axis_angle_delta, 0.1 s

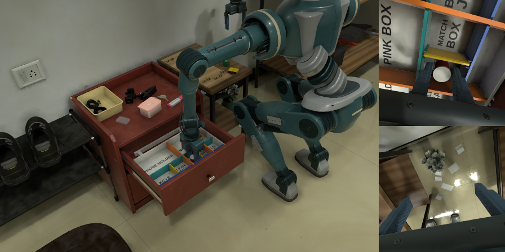R 604 -130 598, -1 0 -100, -1 -100 0, 110. L 104 523 333, 0 0 -100, -100 -10 0, 32. Base. Camera -805 1071 1386, 66 -40 -64, -56 -83 -7

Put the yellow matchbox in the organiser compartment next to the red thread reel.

right position: 0.0 0.0 0.0
left position: 0.1 0.0 2.6; rotation: 0.00 0.00 1.00 0.5; gripper: 5.4
base: 0.0 0.0 0.0
